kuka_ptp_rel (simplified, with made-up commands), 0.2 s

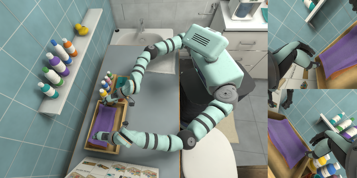R joints 121 18 -73 52 65 -84 95, 765 79 927, 38 -2 -93, 93 -4 38, 30, tips 13 18 104, 18 61 105, 3 60 105. L joints 97 53 -40 54 86 -59 16, 832 258 927, 36 -11 -93, -88 28 -37, 30, tips 13 -18 105, 18 -61 105, 4 -60 106. Torso joints 78. Base. Camera 608 458 1693, -1 -50 -86, -97 21 -11

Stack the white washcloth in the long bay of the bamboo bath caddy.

R: PTP_REL {A1 -0.03, A2 0.89, A3 0.10, A4 1.71, A5 0.16, A6 -0.85, A7 0.89}
L: PTP_REL {A1 -0.06, A2 0.50, A3 -0.15, A4 1.36, A5 -0.37, A6 -0.31, A7 1.20}
L: GRIP(29.5)
SET_base({forward -6.9, left -3.5, turn_left -0.36})
